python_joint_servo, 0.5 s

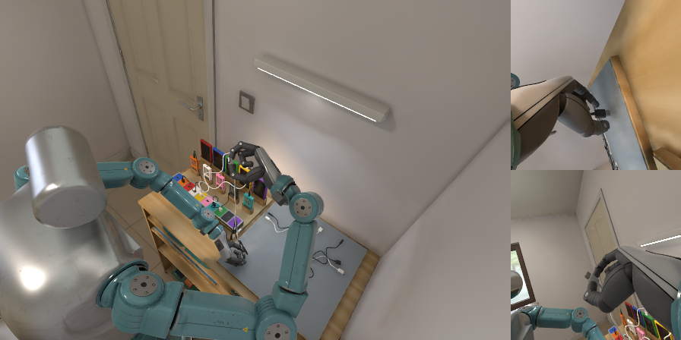R joints 71 56 -22 100 146 -65 20, 389 -191 1372, -47 84 -27, 71 54 46, 4, tips 20 33 107, 21 58 109, 7 45 63. L joints 76 -7 -116 65 13 8 -5, 444 -233 838, 59 -58 -56, 70 71 0, 21, tips 15 -22 124, 15 -71 125, 6 -44 74. Torso joints 319. Base. Camera 30 -517 1843, 58 39 -71, 63 -77 9
right.servo_j([1.234, 0.974, -0.377, 1.741, 2.546, -1.142, 0.341])
right.gripper.move(0.004)
right.move_thumb(0.020, 0.033, 0.107)
right.move_index(0.021, 0.058, 0.109)
right.move_middle(0.007, 0.045, 0.063)
left.servo_j([1.324, -0.118, -2.032, 1.127, 0.223, 0.133, -0.084])
left.gripper.move(0.021)
left.move_thumb(0.015, -0.022, 0.124)
left.move_index(0.015, -0.071, 0.125)
left.move_middle(0.006, -0.044, 0.074)
torso.move(0.319)
base.move(0.000, 0.000, 0.000)

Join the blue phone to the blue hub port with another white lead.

right.gripper.move(0.000)
right.move_thumb(0.020, 0.040, 0.103)
right.move_index(0.021, 0.046, 0.101)
left.servo_j([1.324, -0.117, -2.031, 1.128, 0.223, 0.132, -0.085])
left.gripper.move(0.015)
left.move_thumb(0.015, -0.026, 0.124)
left.move_index(0.015, -0.067, 0.125)
